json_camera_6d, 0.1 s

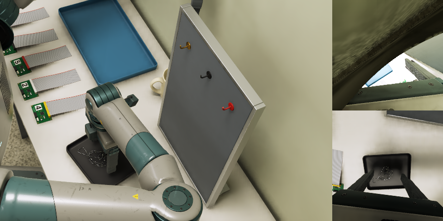R -176 119 1312, -12 55 82, 47 76 -45, 100. L 66 -294 1195, -12 55 83, 2 83 -55, 128. Camera 1214, 12 -55 -83
{"right": {"position": [-0.176, 0.119, 1.312], "rotation": [0.877, -0.332, 0.348, 0.466, 0.763, -0.447], "gripper": 0.100}, "left": {"position": [0.066, -0.294, 1.195], "rotation": [0.993, 0.051, 0.108, 0.017, 0.833, -0.553], "gripper": 0.128}}

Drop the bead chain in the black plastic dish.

{"right": {"position": [-0.174, 0.110, 1.297], "rotation": [0.877, -0.332, 0.348, 0.466, 0.763, -0.447], "gripper": 0.100}, "left": {"position": [0.066, -0.294, 1.195], "rotation": [0.993, 0.050, 0.107, 0.017, 0.834, -0.552], "gripper": 0.128}}
